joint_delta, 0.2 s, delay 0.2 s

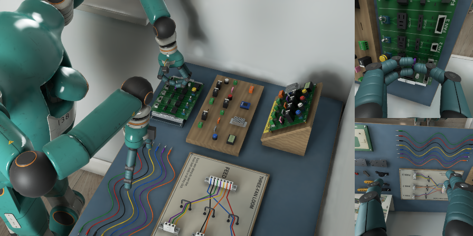R joints 93 66 -66 113 103 -95 -22, 400 -180 260, 0 0 -100, 0 100 0, 126, tips 0 -75 146, 12 74 147, -12 74 147. L joints 86 95 -113 119 73 -40 46, 368 407 39, 23 -3 -97, -97 4 -23, 0, tips 0 8 128, 12 -9 130, -12 -8 130. Torso joints 487. Base. Camera 691 -1154 1357, -14 72 -68, 97 24 5

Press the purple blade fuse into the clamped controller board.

R503499501500501498502500 L490490496491492508507501t500488493i500512494m500512494 B500500500
